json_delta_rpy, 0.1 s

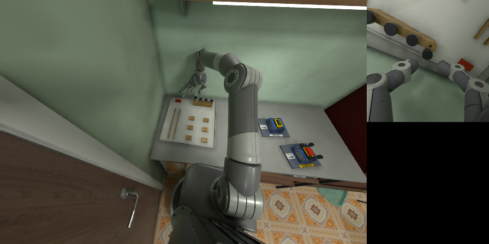R 726 242 139, -2 3 -100, -50 86 4, 32, tips 0 -29 176, 30 125 157, 0 27 178, -30 123 159. Base. Camera 7 173 835, 52 13 -85, 24 -97 0

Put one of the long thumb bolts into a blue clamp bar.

{"arm": {"position": {"x": 0.0, "y": 0.2, "z": -3.2}, "rotation": {"roll": 0.2, "pitch": 0.1, "yaw": 3.3}, "grip": 0.22}}
